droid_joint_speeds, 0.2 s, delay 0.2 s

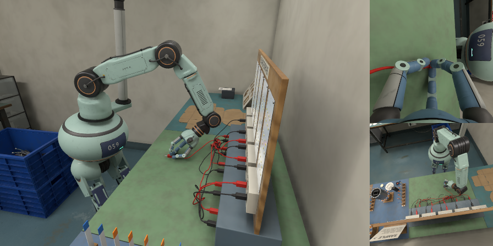R joints -29 59 88 160 -76 52, 326 125 17, -48 -60 -64, -88 28 39, 7, tips 0 -12 145, 5 3 143, -13 10 146. Torso joints 283. Base. Camera 860 -543 556, -52 75 -40, 82 57 -1

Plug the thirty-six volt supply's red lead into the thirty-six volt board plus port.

[-0.02, -0.11, -0.01, 0.03, -0.12, -0.03, 1.00, 0.000, 0.010, -0.006, -0.006, -0.003, -0.004, 0.010, -0.006, -0.006, 0.000, 0.000, 0.000, 0.00]
